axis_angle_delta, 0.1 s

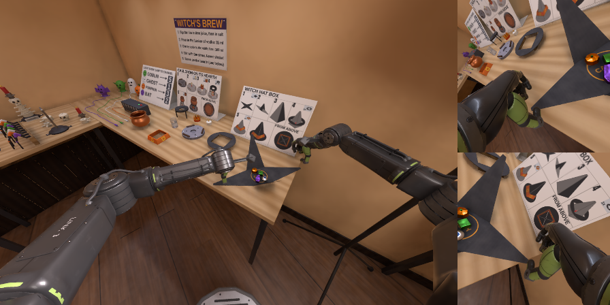R 613 -355 85, -1 2 -100, 99 16 -1, 28, tips 16 17 107, 16 77 107, 6 43 74, -10 40 66, -22 39 59. L 548 -2 49, 0 -1 -100, -98 -18 0, 29, tips 16 -17 107, 16 -78 108, 6 -43 74, -10 -40 66, -22 -39 60. Base. Head -3 41. Camera 108 -6 577, 75 -4 -66, -5 -100 0

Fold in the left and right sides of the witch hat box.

right position: -0.1 -0.1 -2.4; rotation: -0.60 0.80 -0.05 0.1; gripper: 2.8; thumb: 0.0 0.0 0.0; index: -0.1 0.0 0.0; middle: 0.0 0.0 0.0; ring: 0.0 0.0 0.0; little: 0.0 0.0 0.0
left position: -0.1 0.3 -2.2; gripper: 2.9; thumb: 0.0 0.0 0.0; index: 0.0 0.0 0.0; middle: 0.0 0.0 0.0; ring: 0.0 0.0 0.0; little: 0.0 0.0 0.0
base: 0.0 0.0 0.0
